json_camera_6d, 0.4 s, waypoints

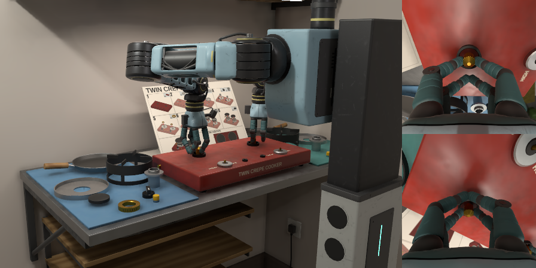R 211 17 1577, -1 97 23, -21 22 -95, 0, tips 19 -6 127, 19 5 126, -19 14 130, -19 -16 131. L -22 53 1424, -1 97 22, 62 18 -76, 13, tips 19 15 130, 19 -15 130, -19 -4 127, -19 6 127. Base. Camera 464, 1 -97 -23
{"right": {"position": [0.211, 0.017, 1.577], "rotation": [0.978, 0.059, -0.202, -0.210, 0.225, -0.951], "gripper": 0.000, "thumb": [0.019, -0.006, 0.127], "index": [0.019, 0.005, 0.126], "middle": [-0.019, 0.014, 0.130], "ring": [-0.019, -0.016, 0.131]}, "left": {"position": [-0.022, 0.053, 1.424], "rotation": [0.783, -0.135, 0.607, 0.622, 0.178, -0.762], "gripper": 0.013, "thumb": [0.019, 0.015, 0.130], "index": [0.019, -0.015, 0.130], "middle": [-0.019, -0.004, 0.127], "ring": [-0.019, 0.006, 0.127]}, "base": [0.000, 0.000, 0.000]}

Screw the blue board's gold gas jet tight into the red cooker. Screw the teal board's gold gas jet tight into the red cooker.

{"right": {"position": [0.203, 0.020, 1.565], "rotation": [0.493, 0.200, -0.847, -0.870, 0.111, -0.480], "gripper": 0.006, "thumb": [0.019, -0.010, 0.129], "index": [0.019, 0.008, 0.128], "middle": [-0.019, 0.005, 0.127], "ring": [-0.019, -0.005, 0.127]}, "left": {"position": [-0.026, 0.049, 1.439], "rotation": [0.982, 0.046, -0.181, -0.187, 0.225, -0.956], "gripper": 0.000, "thumb": [0.019, -0.004, 0.122], "index": [0.019, 0.013, 0.115], "middle": [-0.019, 0.014, 0.116], "ring": [-0.019, -0.012, 0.117]}, "base": [0.000, 0.000, 0.000]}
